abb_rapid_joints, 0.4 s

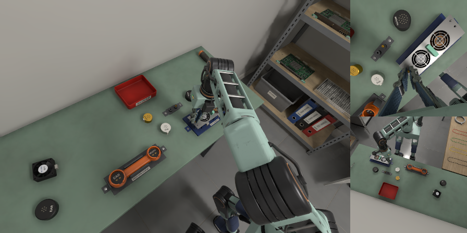R joints -39 47 -76 97 -133 -74 -9, 514 -92 57, 0 -1 -100, -61 -79 0, 8. Torso joints 254. Base. Camera 366 335 722, 27 -47 -84, -71 -68 15
MoveAbsJ [-38.8,46.8,-75.6,97.5,-133.0,-74.0,-9.3], vmax, fine, tool0;
g_MoveTo 7.8;
Set_torso [253.8];
Set_base [0.0,0.0,0.0];

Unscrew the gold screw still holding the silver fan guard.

MoveAbsJ [-34.9,38.7,-64.7,97.4,-142.6,-68.1,-57.6], vmax, fine, tool0;
g_MoveTo 0.0;
Set_base [0.1,0.0,0.0];
